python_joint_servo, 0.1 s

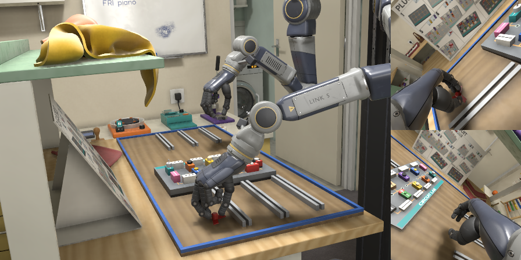R joints 59 1 -61 125 -1 -89 1, 409 -193 146, 0 -1 -100, 100 0 0, 25, tips 15 27 124, 24 67 125, 6 67 126, -10 40 66, -21 39 59. L joints 51 61 -98 67 55 -36 16, 600 257 28, 0 0 -100, -97 23 0, 14, tips 15 -33 124, 23 -62 125, 6 -63 125, -10 -40 65, -21 -39 58. Torso joints 640. Base. Camera 881 1039 424, -29 -92 -24, -95 32 -6
right.servo_j([1.036, 0.014, -1.060, 2.188, -0.014, -1.552, 0.026])
right.gripper.move(0.025)
right.move_thumb(0.015, 0.027, 0.124)
right.move_index(0.024, 0.067, 0.125)
right.move_middle(0.006, 0.067, 0.126)
right.move_ring(-0.010, 0.040, 0.066)
right.move_little(-0.021, 0.039, 0.059)
left.servo_j([0.883, 1.061, -1.715, 1.177, 0.959, -0.630, 0.276])
left.gripper.move(0.014)
left.move_thumb(0.015, -0.033, 0.124)
left.move_index(0.023, -0.062, 0.125)
left.move_middle(0.006, -0.063, 0.125)
left.move_ring(-0.010, -0.040, 0.065)
left.move_little(-0.021, -0.039, 0.058)
torso.move(0.640)
base.move(0.000, 0.000, 0.000)

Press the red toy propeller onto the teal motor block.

right.servo_j([1.036, 0.013, -1.060, 2.188, -0.014, -1.551, 0.026])
right.move_middle(0.006, 0.067, 0.125)
left.servo_j([0.881, 1.058, -1.715, 1.170, 0.959, -0.624, 0.274])
left.gripper.move(0.010)
left.move_thumb(0.015, -0.036, 0.124)
left.move_index(0.023, -0.059, 0.125)
left.move_middle(0.006, -0.060, 0.125)
left.move_ring(-0.010, -0.041, 0.065)
left.move_little(-0.021, -0.040, 0.058)
